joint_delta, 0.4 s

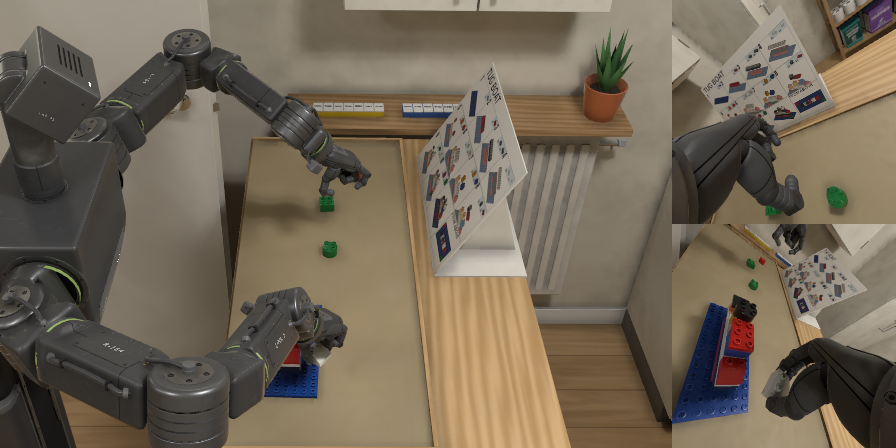R joints 107 41 -119 119 70 -36 37, 463 -51 111, 0 0 -100, 61 79 0, 27, tips 13 18 104, 20 57 106, 5 57 105, -8 35 48, -18 35 43. L joints 108 70 -110 119 58 -74 78, 512 319 163, 0 0 -100, -92 -39 0, 27, tips 13 -12 91, 13 -67 91, 5 -36 62, -8 -34 55, -18 -32 50. Torso joints 726. Base. Camera 471 -1004 1172, 1 77 -64, 100 -1 1

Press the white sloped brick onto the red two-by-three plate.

R505443560568374307861485t501515496i499492498m500493498r499501499l500500500 L501500501500501499499501t500500500i500500500m500500499r500501500l500500499 T499 B500500500
